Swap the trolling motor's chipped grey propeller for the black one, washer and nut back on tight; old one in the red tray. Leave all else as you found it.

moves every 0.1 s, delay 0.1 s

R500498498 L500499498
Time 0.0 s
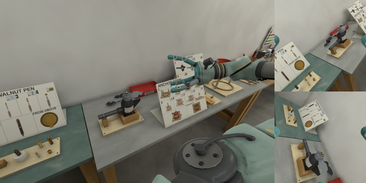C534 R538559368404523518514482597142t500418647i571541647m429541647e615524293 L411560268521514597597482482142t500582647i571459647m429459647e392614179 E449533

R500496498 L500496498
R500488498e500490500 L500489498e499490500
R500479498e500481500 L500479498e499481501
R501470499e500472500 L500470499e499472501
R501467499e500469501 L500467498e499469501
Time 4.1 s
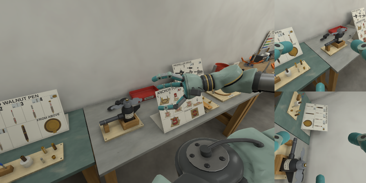C534 R521566351406531515488430570104t500436647i551529647m449529647e618531288 L404566261517526595586450498104t500564647i550471647m450471647e392612171 E449533

R477507486551477486500t500508500i490494499m510494499 L490506489485486472500t500492500i490506500m510506500e492488497
R480505492550476486500t500508500i490494495m510494495 L491506489485485473500t500492500i490506495m510506495
R482504498550475487500t500508500i490494491m510494491 L491506490486484473500t500492500i490506491m510506491
R482503501549474488500t500509500i488493487m512493487e495508528 L492505490486483473500t500491500i489506487m511506487
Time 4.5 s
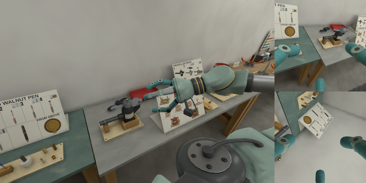C534 R513570346408539512463408514079t500446647i538522645m462522645e618534292 L400569257513537592565427520079t500554647i539478646m461478646e390608169 E449533

R482503502549473488500t500511495i490494490m510494490e494509530 L492505490487482473500t500490496i490505490m510505490
R480502502548473489500t500512492i490495494m510495494 L492505491487481474500t500488492i497502494m503502494
R479502502548472489500t500512488i491495498m509495498 L492505491488480475500t500488489i497502498m503502498
R477502501547470490500t500513490i495497500m505497500 L493504491488479475500t500488489i498501499m502502499
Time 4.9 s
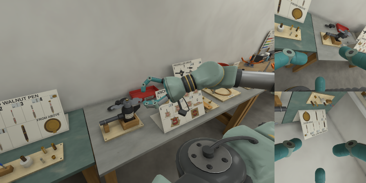C534 R508571347411545508456420460053t500457644i527515633m474515633e617537302 L397571255509547588538417540055t500544645i527484634m473484634e387604168 E449533

R475502500547469490500t500510494i496498500m504498500 L493505491488478475500t500491496i497502499m503502499e492487502
R473502499546468491500t500507497 L493504491489478476500t500495501i490506495m510506495
R472502498546468491500t500505499 L492505491490477477500t500504502i499501500m501500500
R471503497545467492500t500505500 L492504491490476477500t500501497i501499501
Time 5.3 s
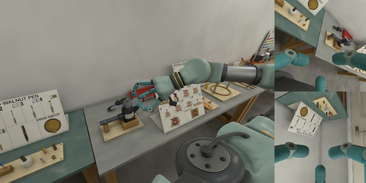C534 R500572347415552505471460413033t500472633i520511633m480511633e612538314 L394574252503557582502418557041t500530635i525486632m475486632e385599168 E449533

R470503495545466493500t500495502i498499499m502499499e476510542 L492505491491475478500t500499496
R468503493544464493500t500503500i500499500m500499500 L493504491491474478500t500496497
R467503492543464494500i501500500m499500500 L493505491492474479500i494503497m506503497
R466504490543463494500 L493505491492473480500t500500499i501500500m499500500
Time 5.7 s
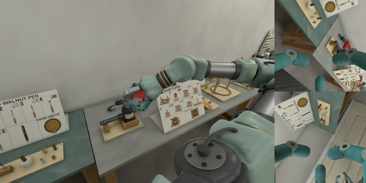C534 R491574346419558501507511401030t500473634i518511632m482511632e605540327 L392576249498565576465429561040t500530633i524486632m476486632e383595168 E449533

R466505489542462495500 L492505491493472481500t500499500
R466506486541461496500 L492505491493471482500e494484496
R466507484540460497500 L492505491494471482500t500499500e495482492
R467508482540459497500 L492505490495470483500e496479488
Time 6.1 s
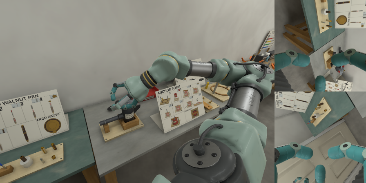C534 R479576343424564497547552429028t500478633i519511632m481511632e592548342 L389578246491573568433445550039t500528632i523487632m477487632e381591167 E449533

R467509480539459498500 L492506490495470483500e497479487
R468509478539458498500 L492506489496469484500e498481489
R468511476538457499500 L491506489497469485500e498482489
R470512474537456499500e440518523 L491507489497468486500e498481488
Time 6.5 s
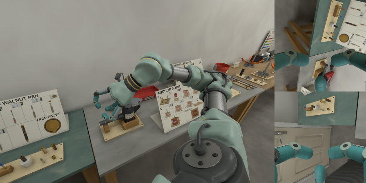C534 R467580337429570492570571493028t500478633i520511632m481511632e574562355 L385581243484580558409466523039t500528632i524486632m476486632e380584163 E449533

R470513473536456500500e442512519 L490508488498468487500e500479487
R470513473535455501500e444506515 L488508487498468488500e500482487
R466514474534454501500 L487509486499468489500e502484487
R457514480532455502500 L485511484500470491500e504489486
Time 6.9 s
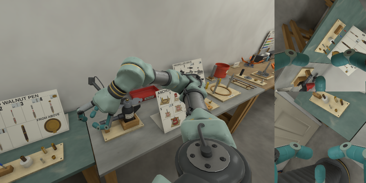C534 R457584329435575488558560555028t500478633i520511632m481511632e555567362 L382584239478585548403481488040t500528632i524486632m476486632e380578159 E449533

R447513486529459502500 L485512484500473492500
R448512492521470502500 L485511484500480495500
R456509494513481502500 L487510486500488497500
R473505497 L492506491500494499500
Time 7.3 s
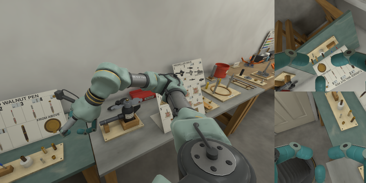C534 R444589324440578484525538589028t500478633i520511632m481511632e534568365 L377587235472587541409489461040t500528632i524486632m476486632e381575154 E449533

R488501498503497501500
hold
hold
hold
